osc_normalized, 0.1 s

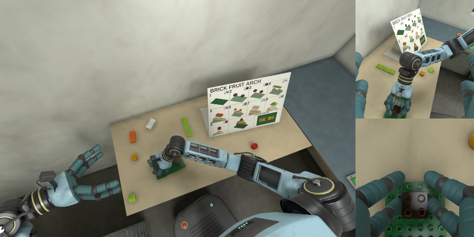R 463 82 839, 7 53 -85, 99 -14 -1, 20, tips 19 -18 131, 19 18 131, -19 21 132, -19 -21 132. L 449 195 1213, 3 -96 -27, -98 -9 20, 112, tips 19 66 131, 19 -66 131, -19 -66 131, -19 66 131. Base. Camera 256 61 1708, 39 -22 -89, -54 -84 -3

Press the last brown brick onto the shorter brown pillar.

[-0.001, 0.001, -0.018, 0.000, 0.000, 0.000, 0.64, 0.000, 0.000, 0.000, 0.000, 0.000, 0.000, 0.000, 0.000, 0.000, 0.000, 0.006, 0.000, 0.000, 0.000, 0.000, 0.000, 0.000, 0.000, -1.00, 0.000, 0.000, 0.000, 0.000, 0.000, 0.000, 0.000, 0.000, 0.000, 0.000, 0.000, 0.000, 0.000, 0.000, 0.000]
